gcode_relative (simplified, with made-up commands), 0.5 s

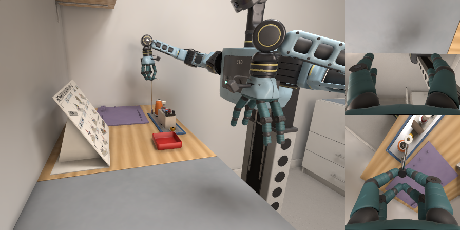R 368 -546 240, -5 7 -100, 76 65 0, 10, tips 19 -13 130, 19 13 130, -19 5 130, -19 -6 130. L 285 359 220, 0 0 -100, 0 -100 0, 112, tips 19 66 131, 19 -66 131, -19 -66 131, -19 66 131. Base. Camera 641 776 406, -30 -91 -29, -95 30 2

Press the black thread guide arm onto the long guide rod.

T1 G91 G1 X-0.1 Y0.4 Z-5.8 A0.0 B0.1 C1.7 S0.0
